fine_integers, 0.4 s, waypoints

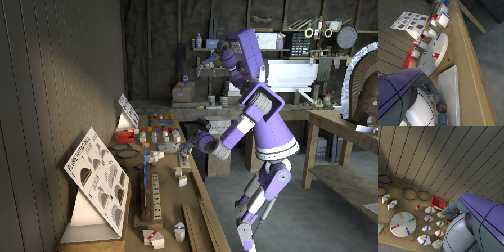R 338 -370 535, 1 0 -100, 100 0 1, 96, tips 15 -12 123, 21 106 124, 4 106 125, -13 107 122. L 472 -104 9, 30 18 -94, -63 78 -5, 12, tips 17 -26 106, 18 -63 108, 6 -43 74, -10 -40 66. Base. Camera 272 1591 737, 9 -96 -28, -100 -10 1
33773,-37039,53453,22214,22208,112,9600,1498,-1205,12306,2110,10566,12424,395,10633,12532,-1254,10669,12162,47205,-10366,874,-9438,26276,939,1232,1714,-2590,10607,1810,-6321,10771,637,-4323,7403,-1038,-3991,6591,0,0,0

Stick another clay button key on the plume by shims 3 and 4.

33775,-37052,53445,22215,22210,113,9600,1492,-1200,12307,2112,10562,12425,393,10631,12533,-1256,10666,12164,47202,-10355,870,-9436,26276,935,373,1803,-3196,10615,1852,-5834,10791,637,-4349,7324,-1040,-4028,6537,-3,3,-2
